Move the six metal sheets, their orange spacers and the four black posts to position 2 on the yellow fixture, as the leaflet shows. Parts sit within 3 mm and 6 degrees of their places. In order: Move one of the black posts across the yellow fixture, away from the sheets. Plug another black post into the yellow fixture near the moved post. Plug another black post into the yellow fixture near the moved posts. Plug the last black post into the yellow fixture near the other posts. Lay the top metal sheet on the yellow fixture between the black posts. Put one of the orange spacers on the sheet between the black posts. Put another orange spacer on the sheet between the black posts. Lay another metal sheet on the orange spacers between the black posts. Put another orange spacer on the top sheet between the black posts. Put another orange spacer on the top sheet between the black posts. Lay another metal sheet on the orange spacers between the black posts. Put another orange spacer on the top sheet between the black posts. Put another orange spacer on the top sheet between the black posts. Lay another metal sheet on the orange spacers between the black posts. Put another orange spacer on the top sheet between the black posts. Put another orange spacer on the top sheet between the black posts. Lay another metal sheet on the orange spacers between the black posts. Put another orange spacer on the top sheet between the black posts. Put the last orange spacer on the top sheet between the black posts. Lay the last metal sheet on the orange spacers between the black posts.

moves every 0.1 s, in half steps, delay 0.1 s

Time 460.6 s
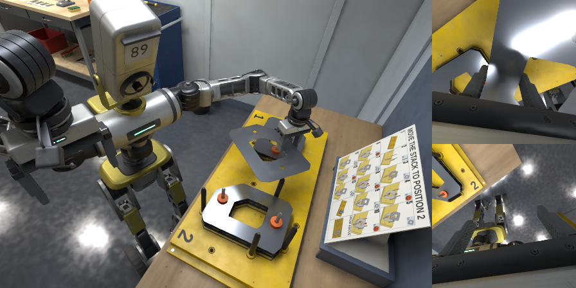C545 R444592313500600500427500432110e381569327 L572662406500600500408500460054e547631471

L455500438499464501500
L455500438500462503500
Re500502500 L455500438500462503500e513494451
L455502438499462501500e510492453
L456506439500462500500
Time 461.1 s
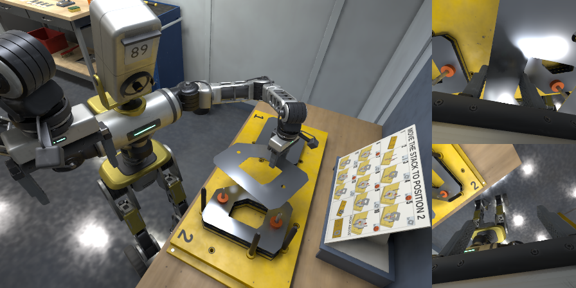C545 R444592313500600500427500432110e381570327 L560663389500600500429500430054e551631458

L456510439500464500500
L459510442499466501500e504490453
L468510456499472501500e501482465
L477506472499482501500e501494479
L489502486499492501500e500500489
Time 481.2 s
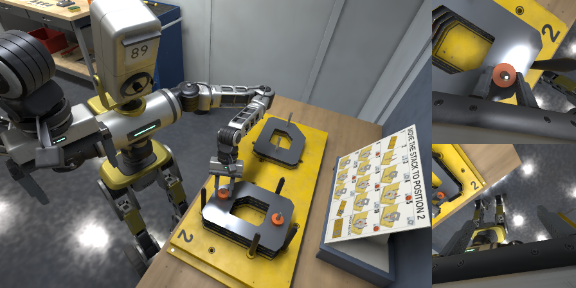C545 R444592313500600500427500432110e382570327 L514685369495591459401500512037e552638454

hold
L500500500
hold
hold
L500482500
L500460500
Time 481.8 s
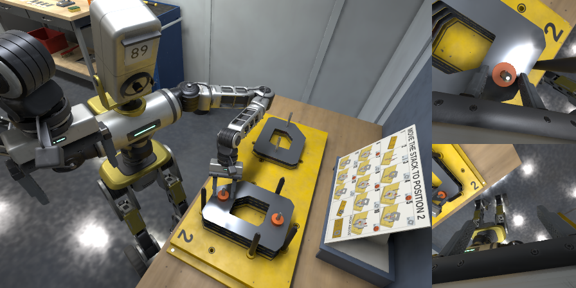C545 R444592313500600500427500432110e382570327 L514686369496591459401500511052e551639454

L504432504
L514414511503502500503e501458510
L541432535507506499500
L568464559508508497503
L581486572511510497500
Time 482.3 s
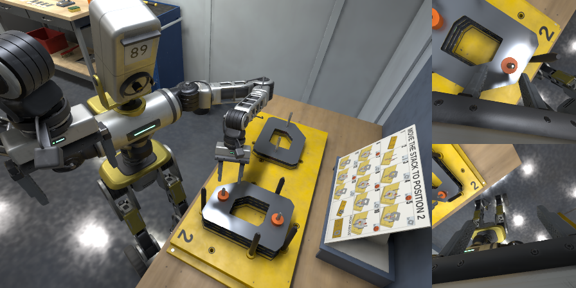C545 R444592313500600500427500432110e382570327 L520669374496592462401501514058e551631458

L583496575513510496503
L582502574513510496500
L582502574513510496503
L583502575513510496500
L585502574513510496500
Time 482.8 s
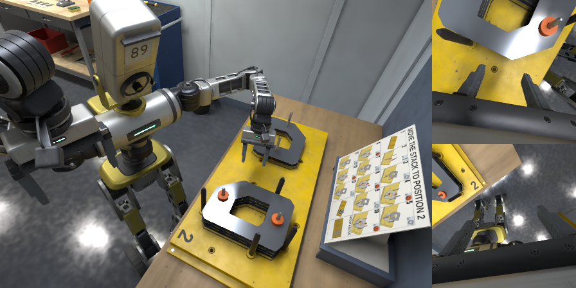C545 R444592313500600500427500432110e382570327 L543668395496596473403502523064e543631479

L583502572513510496500
L582500574513510496505
L583502575513510496500
L585502574511510497500
L585504574511508497500
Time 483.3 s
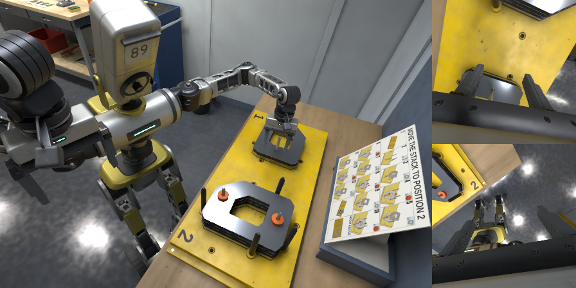C545 R444592313500600500427500432110e382570327 L566668416496599484406502533069e537631487

L583504572511508494503
L583506572511510494500
L583506572513510496500
L583508572513508496500
L579508568510508496500
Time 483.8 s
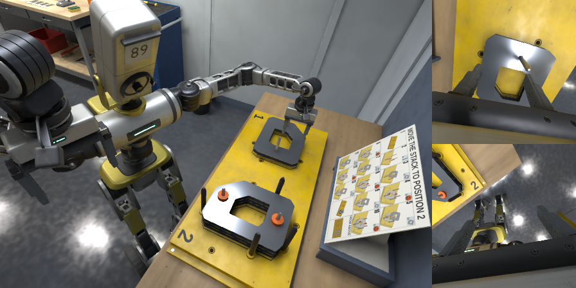C545 R444592313500600500427500432110e382570327 L589669436498600495409500541072e538631487

L561506552507506496500
L541504533507504496500
L521502516
hold
hold
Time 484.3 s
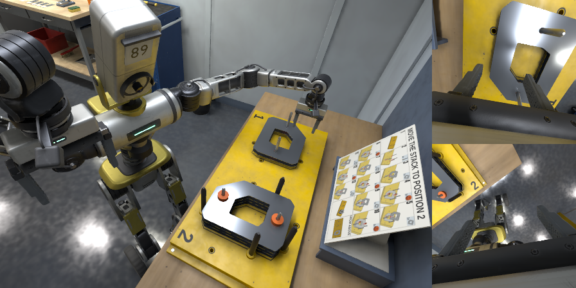C545 R444592313500600500427500432110e382570327 L601671447500600500410500545072e541631483

hold
L501516499
L501536496
L500564497
L500586500
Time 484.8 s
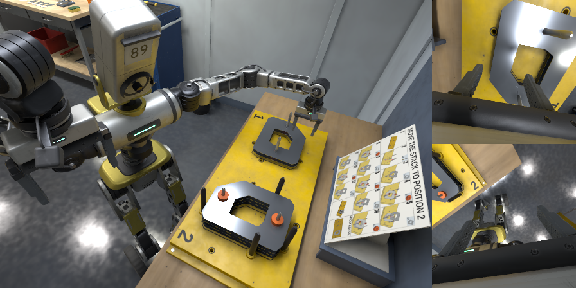C545 R444592313500600500427500432110e382570327 L601676446500600500410500544072e540632483

L500594500
L500586500499500499500
L500564500
L500540500
L500518500
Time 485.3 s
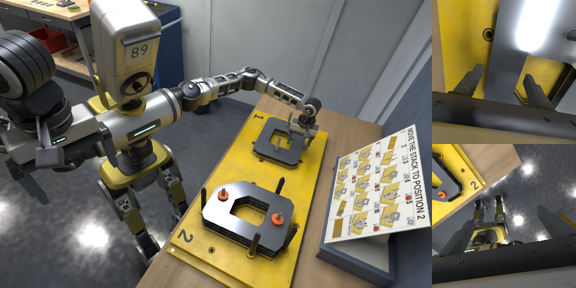C545 R444592313500600500427500432110e382570327 L601698446500600500410500544072e540634484

L500506500
hold
L500500500500500500468
hold
hold
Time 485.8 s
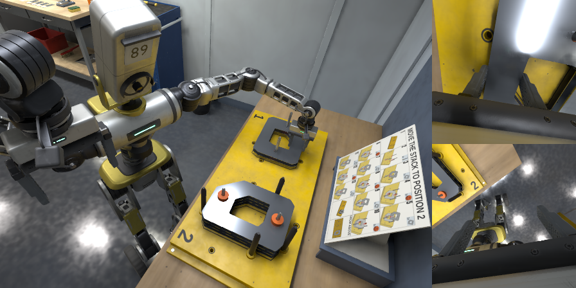C545 R444592313500600500427500432110e382570327 L601699446501600500410501544054e540635484

hold
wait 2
L500482500
L500460500
L500430500
L500406500
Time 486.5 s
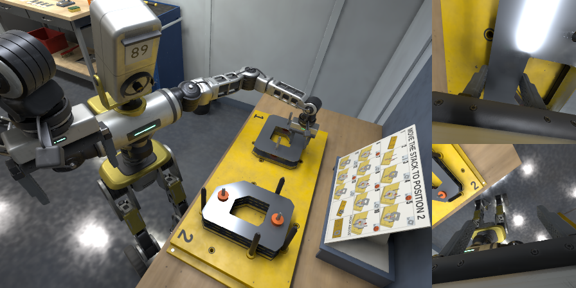C545 R445592313500600500427500432110e382570327 L601694446501600499410501544054e539634484

L500396500
L496398496500498503500
L484410479500488503500
L472428460500476500500
L462454448501468501500
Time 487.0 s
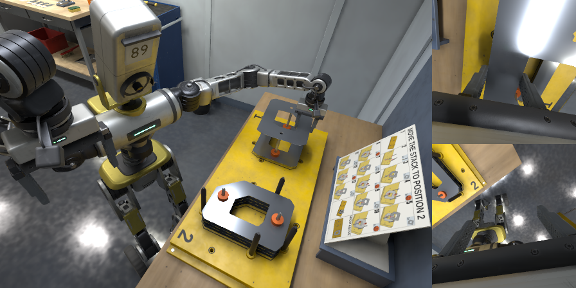C545 R445592313500600500427500432110e382570327 L599667443500600499408501538054e541632483

L458476443501464501500
L458492441501464501500
L458498441500464503500
L458500441500464503500
L456500442499464501500e511496483
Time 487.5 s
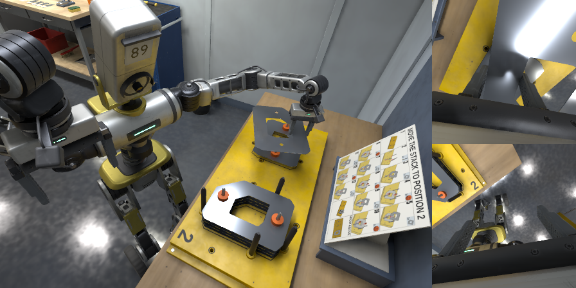C545 R444592313500600500427500432110e382570327 L588662427500600500400500504054e543632479

L456500442499464501500e511498483
L456498442499466501500e514500477
L458498441501464501500e517502472
L458498441500464503500e516500467
L458500441499464501500
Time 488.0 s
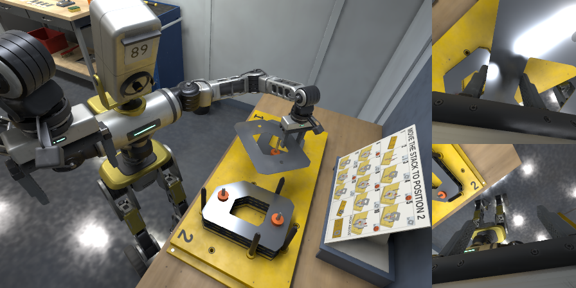C545 R444592313500600500427500432110e381570327 L576662411500600500405500470054e546632473

L458500441500464500500
L458498441500464500500
L458498441499464501500
L456500442499464501500e514496458
L456502442499464501500e511486458
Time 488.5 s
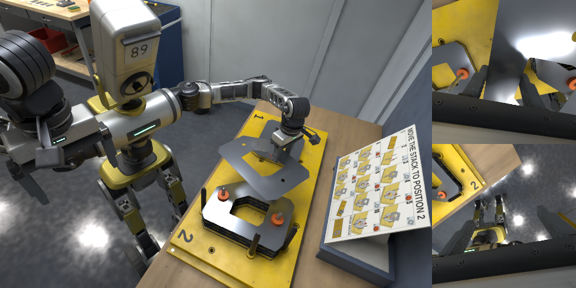C545 R445592313500600500427500432110e381569327 L564663394501600500421500439054e550632462

L458502441499464501500e511490455
Re499500499 L458506441499464501500e509496449
Re500504500 L459510442500466503500e507496451
Re500504500 L460510446499468501500e503486455
L470508459499474501500e501486465
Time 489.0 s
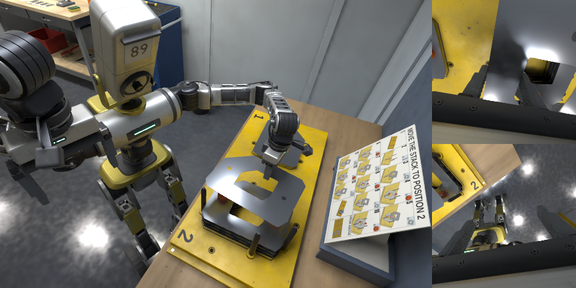C545 R444592313500600500427500432110e381569327 L553665378500600500446500416054e553630449

L479504473499482501500
L490502487
hold
hold
hold
L501516501
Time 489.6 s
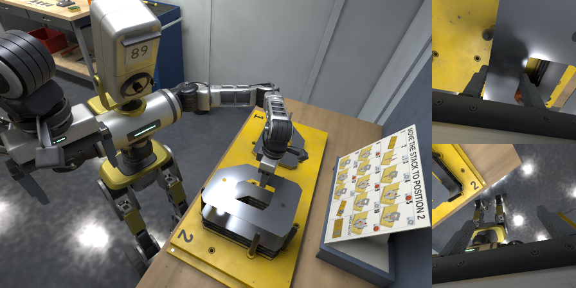C545 R444592313500600500427500432110e382570327 L549666373500600500456500410054e553629443

L503534500500500500500
L501548501
L500556500
L500558500
L500552500
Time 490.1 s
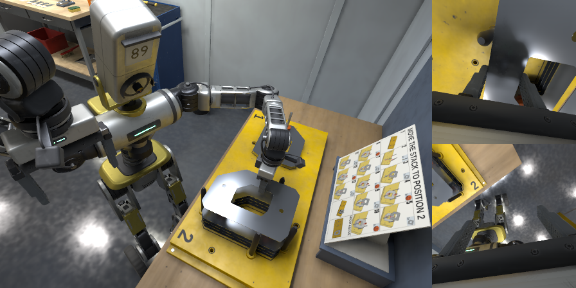C545 R444592313500600500427500432110e382570327 L549676374500600500456500410054e553633445

L500542500
L500532500500500500516
L500516500
L500504500
hold
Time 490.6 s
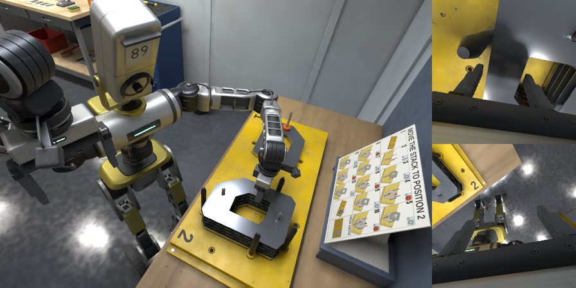C545 R444592313500600500427500432110e382570327 L549686373500600500456500410070e553637445

hold
hold
L500482500
L500460500
L500430500
L500410503500500500503
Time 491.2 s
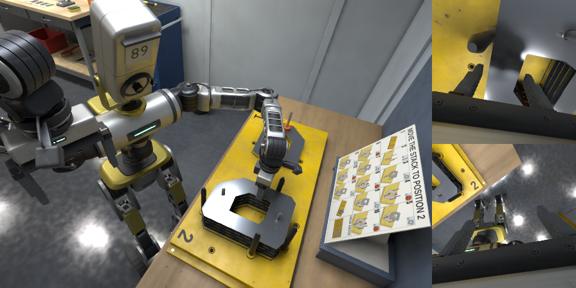C545 R444592313500600500427500432110e382570327 L549680374500600500456500410070e553635445

L510412524497504497500
L520430551494510492491
L531458576490516487500
L538482592489518486493
L541496598489520486500
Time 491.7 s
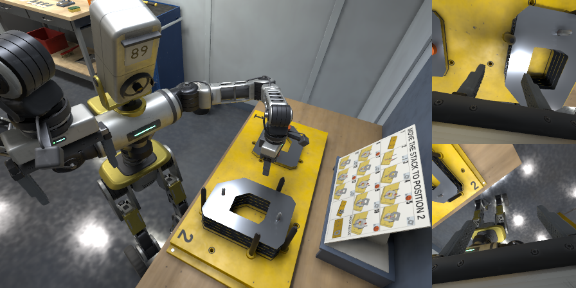C545 R444592313500600500427500432110e382570327 L554662386507600494448498415061e552629455

L541500595489520486500
L540502596489520486500
L540506596489520486496
L540512596489518486500
L538516595489518486500
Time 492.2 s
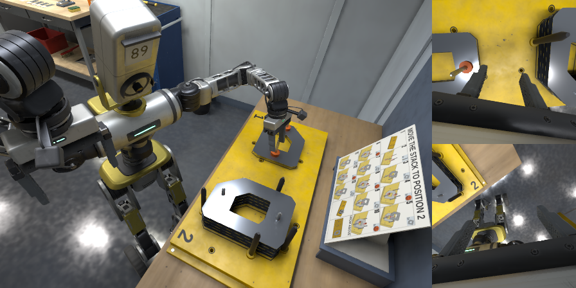C545 R444592313500600500427500432110e382570327 L566663413518596480432498426057e537630487

L538522592489518486500
L535528586490516487500e421504559
L527524566493512490500e443510540
L517518542496508493503
L508510520
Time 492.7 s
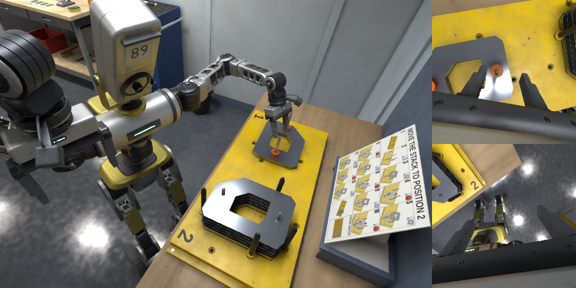C545 R445592313500600500427500432110e382570327 L574669435525591468422499437058e516631506

L501504507500502500496
L500500500
hold
hold
hold
L500518500500498500500
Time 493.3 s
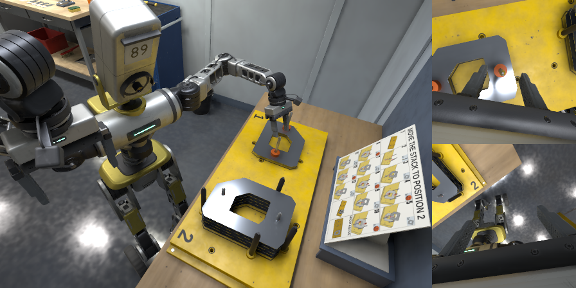C545 R444592313500600500427500432110e382570327 L575670436525591468422500438056e513631507

L500538500
L500566500503498500500
L500590500
L499598499500500500500
L500592500e510504496
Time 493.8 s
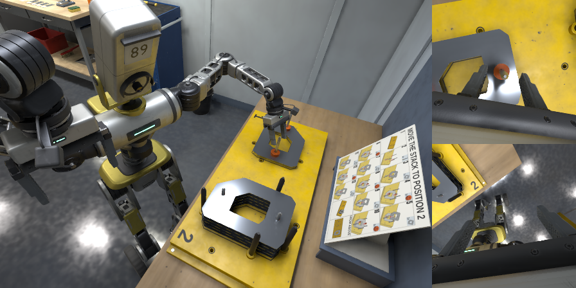C545 R444592313500600500427500432110e381570327 L575684436526592469422500437056e513630508

L500568500
L500540500
L499520501
hold
hold
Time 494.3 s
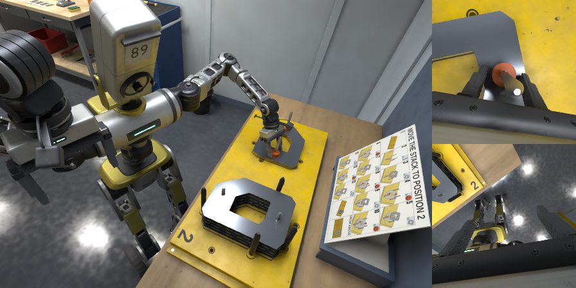C545 R444592313500600500427500432110e382570327 L575700436526591469422500437056e515630506

L500498500500500500469
hold
hold
hold
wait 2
L500482500
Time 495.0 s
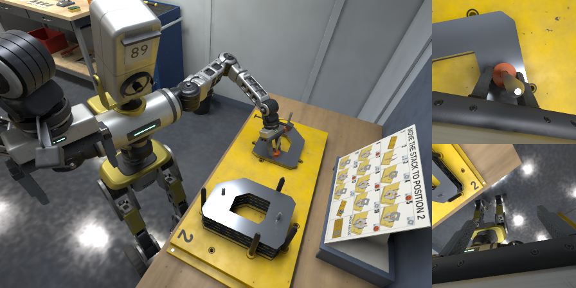C545 R444592313500600500427500432110e382570327 L575700436526591469422500437038e515630506

L500458500
L500430500
L500406500
L500394500e494506503
L500394494e507510496
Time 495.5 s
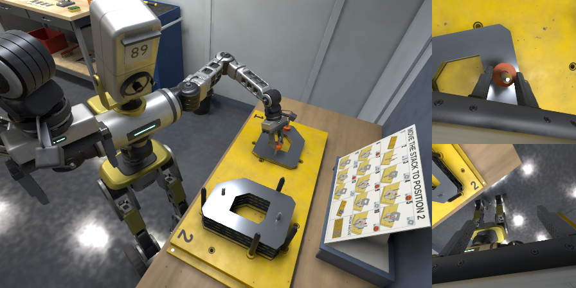C545 R444592313500600500427500432110e382570327 L575685436526591469422500437038e513629508

L496406470500502500500
L489422443500504500500
L486450418500504500500
L483474401499506501500
L480490393499506501500
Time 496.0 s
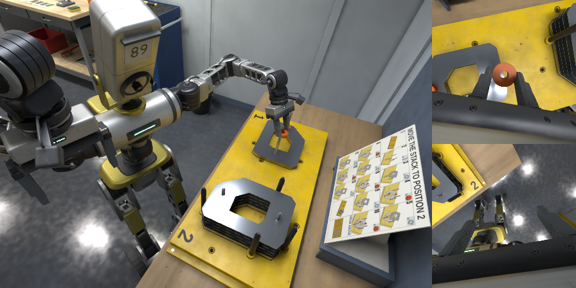C545 R444592313500600500427500432110e381570327 L573662425525591468421501439038e522630502

L482498391500506500500
L480500390500508500500
L480500393500506500500
L480500393499506499500
L480500393499506499500
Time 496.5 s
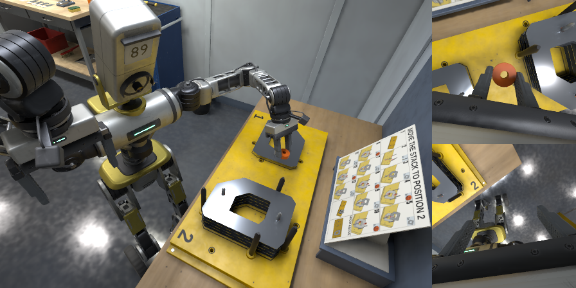C545 R444592313500600500427500432110e381570327 L567661395523592467417500444038e541630482

Re500502500 L480500393499506501500e540494404
L480500393499506501500
L480498393499506499500
L482504394499508499500
L483520401
